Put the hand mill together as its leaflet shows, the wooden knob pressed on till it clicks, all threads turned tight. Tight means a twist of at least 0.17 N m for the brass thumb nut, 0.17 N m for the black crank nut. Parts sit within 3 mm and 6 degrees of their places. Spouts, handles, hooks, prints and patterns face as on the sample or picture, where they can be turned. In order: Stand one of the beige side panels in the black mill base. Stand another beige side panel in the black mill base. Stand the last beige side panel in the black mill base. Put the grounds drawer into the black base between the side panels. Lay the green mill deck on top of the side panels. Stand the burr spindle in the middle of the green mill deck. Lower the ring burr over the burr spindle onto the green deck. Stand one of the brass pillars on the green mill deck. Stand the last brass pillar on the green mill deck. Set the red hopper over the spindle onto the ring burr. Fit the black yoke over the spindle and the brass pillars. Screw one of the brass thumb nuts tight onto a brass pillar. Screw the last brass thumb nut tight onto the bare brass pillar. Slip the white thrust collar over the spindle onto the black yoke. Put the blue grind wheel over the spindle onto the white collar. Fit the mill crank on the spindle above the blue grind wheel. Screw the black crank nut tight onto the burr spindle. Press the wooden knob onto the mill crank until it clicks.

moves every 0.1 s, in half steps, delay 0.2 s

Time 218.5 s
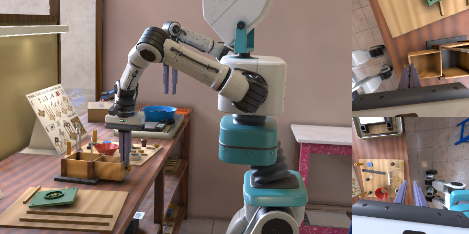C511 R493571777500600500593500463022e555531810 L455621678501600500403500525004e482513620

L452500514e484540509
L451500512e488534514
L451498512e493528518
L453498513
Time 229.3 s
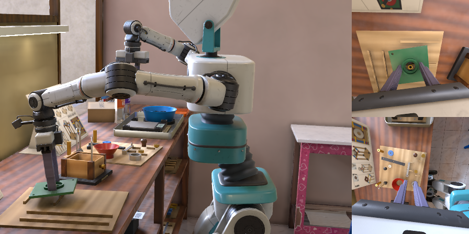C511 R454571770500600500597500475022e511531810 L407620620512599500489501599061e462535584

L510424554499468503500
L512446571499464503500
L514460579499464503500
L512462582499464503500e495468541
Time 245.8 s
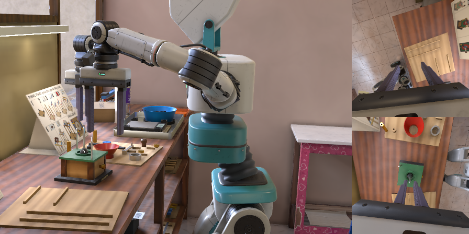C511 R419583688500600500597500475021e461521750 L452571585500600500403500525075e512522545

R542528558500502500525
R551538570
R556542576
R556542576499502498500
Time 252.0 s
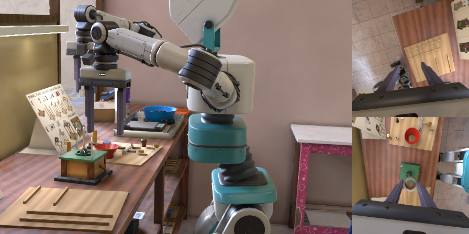C511 R420560689500600500597500475049e465510747 L452571585500600500403500525075e512522545

R497580499
R501580502
R501580502500498500500e491530515
R500578500e491530510
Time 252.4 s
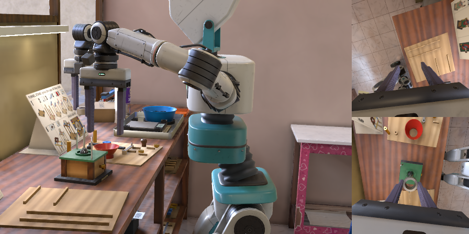C511 R419577687500600500597500475049e462517748 L452571585500600500403500525075e512522545

R500578500e490534506
R502580499e492534508
R500576500
R500558500
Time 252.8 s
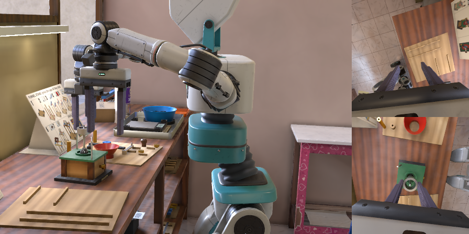C511 R419595688500600500597500476049e460525750 L452571585500600500403500525075e512522545

R500538500
R500518500
R500506500
hold
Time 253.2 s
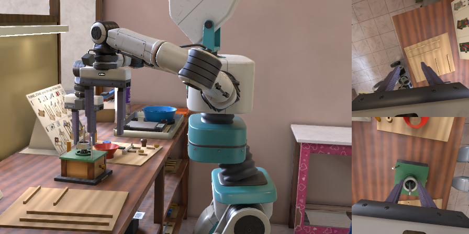C511 R419607688500600500597500476049e458531751 L452571585500600500403500525075e512522545

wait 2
R500502500
R500504500
R500508500
R500508500
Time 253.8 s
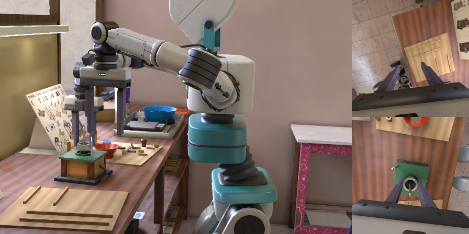C511 R419608688500600500597500476049e458531751 L452571585500600500403500525075e512522545

R500508500498500501500
R502508499
R500508500
R500508500
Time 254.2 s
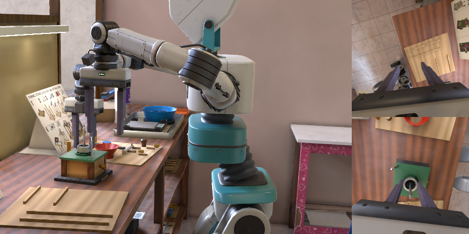C511 R419609688499600500597500476049e458532751 L452571585500600500403500525075e512522545

R500508500
R500506500
R500502500
R500500500
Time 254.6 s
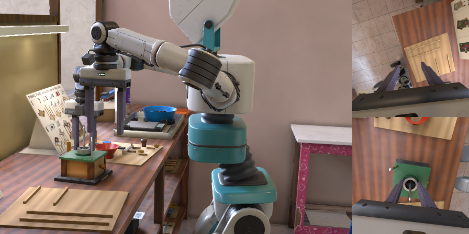C511 R419612688500600500597500476049e458533751 L452571585500600500403500525075e512522545

hold
hold
R500500500500500500516
hold
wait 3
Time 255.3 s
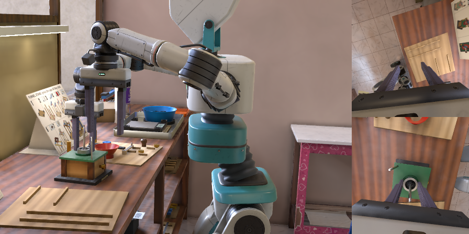C511 R419612688500600500597500476057e458533751 L452571585500600500403500525075e512522545

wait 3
R500484500
R500464500
R500440500
R500424500
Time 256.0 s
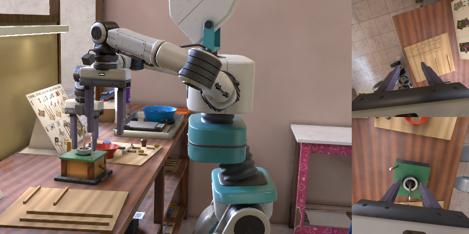C511 R419609688499600500597500476065e458533751 L452571585500600500403500525075e512522545

R500414500
R501416502501500497470
R500422504
R499432509500500500500
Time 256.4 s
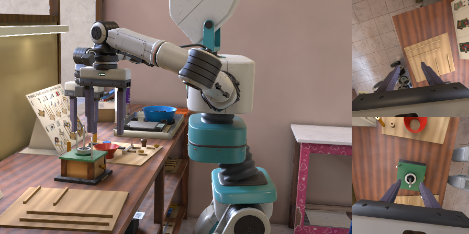C511 R419593688499600499597500476065e460526751 L452571585500600500403500525075e512522545

R498460527
R496488552500502500500
R495508576e516500558
R492518594
